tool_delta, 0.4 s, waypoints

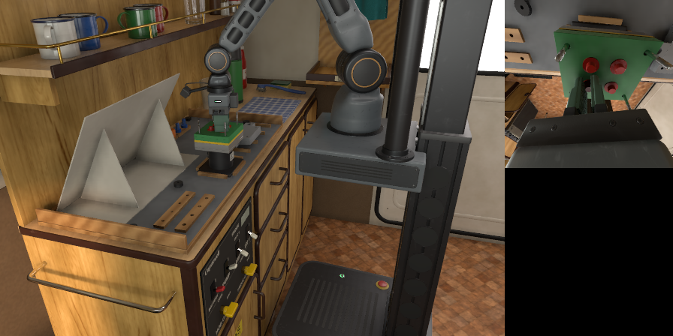R -95 390 1081, 0 100 0, 6 0 100, 11. Base. Camera 1341, -1 44 90, 100 2 0

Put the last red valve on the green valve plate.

R500500498500500500515 B500500500
